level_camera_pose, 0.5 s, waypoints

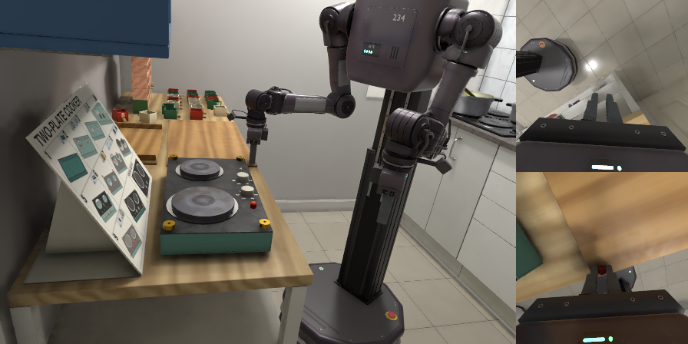R 26 472 1207, 0 100 0, 6 0 100, 15. L 322 390 716, 0 100 0, -45 0 -90, 15. Base. Camera 496, 4 40 92, 100 -10 0
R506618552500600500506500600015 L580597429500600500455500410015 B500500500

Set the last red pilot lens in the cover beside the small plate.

R507610552500600500506500600000 L581598429
